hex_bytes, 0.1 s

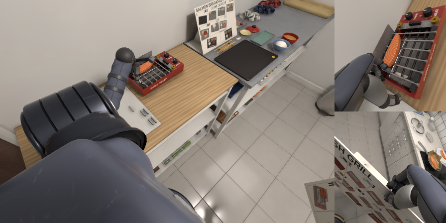R 523 313 -112, -21 98 0, 98 21 -1, 0, tips 14 39 124, 21 53 125, 4 50 126, -13 46 121, -27 50 109. L -156 565 611, 0 100 0, 5 0 -100, 36, tips 15 -11 124, 15 -82 125, 7 -43 74, -10 -40 66, -21 -39 60. Base. Head 49 56. Camera 697, 0 83 56, 100 0 0

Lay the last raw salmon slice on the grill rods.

800800800800800800FFF80080080080080080080080080080080080080080080079F84A81F80F8048EF9DE800800800800800800800800800800800800800800800800800800800800
